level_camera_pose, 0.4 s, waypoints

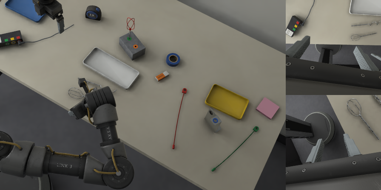R -133 1431 703, -43 86 26, 70 13 70, 50. L -246 1259 986, 0 100 0, 74 0 -67, 110. Camera 2407, 7 88 48, 100 -8 0
R467858426457586526570513570050 L439815496500600500574500433110

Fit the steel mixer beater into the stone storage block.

R467862440497600499553502585050
